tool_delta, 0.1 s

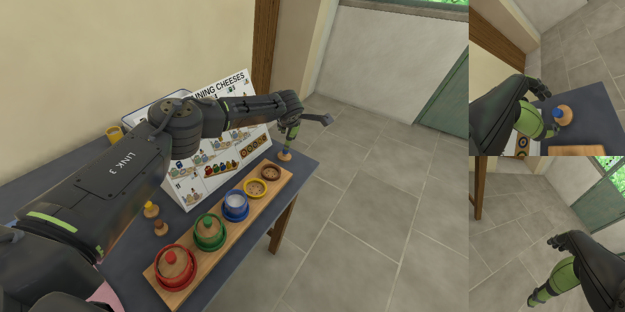R 581 384 -128, 0 100 0, 31 0 95, 96, tips 15 -12 123, 21 106 124, 4 106 125, -13 107 122, -28 104 102. L 188 488 561, 0 100 0, -39 0 -92, 50, tips 15 -15 124, 24 -79 125, 6 -80 125, -10 -40 66, -21 -39 60. Base. Head 18 45. Camera 574, 0 71 71, 100 0 0

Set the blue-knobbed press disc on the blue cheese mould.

R500500500500500500500 L498498503501500500501t500500500i500500500m500501500r500501499l500500500 B500500500 E500500
